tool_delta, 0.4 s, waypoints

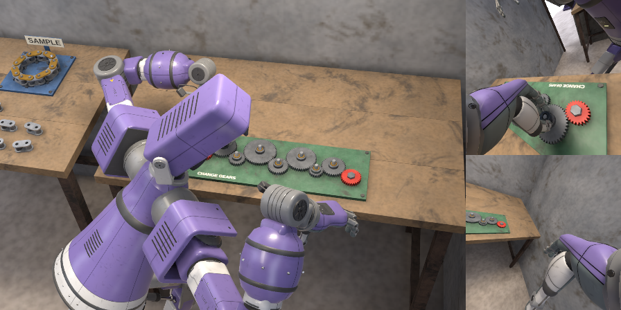R 125 1083 735, 0 100 0, 88 0 47, 96, tips 15 -12 123, 21 106 124, 4 106 125, -13 107 122. L -116 1332 1273, 0 100 0, -56 0 83, 16, tips 15 -31 124, 24 -62 125, 6 -63 125, -10 -42 56. Base. Camera 1390, -5 74 67, 100 6 0

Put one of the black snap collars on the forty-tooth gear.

L500500503500500500485t500488496i499505498m500507497r500499500
